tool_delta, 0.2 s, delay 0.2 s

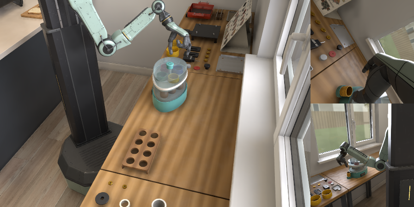R 121 783 1411, -5 93 -37, 98 -2 -18, 45, tips 20 12 149, 20 100 150, 7 52 89, -14 49 79. Base. Camera 957, -1 63 78, 100 1 0

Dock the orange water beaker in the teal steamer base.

R504501478501507500501t500500500i500500500m500500500r500500500 B500500500
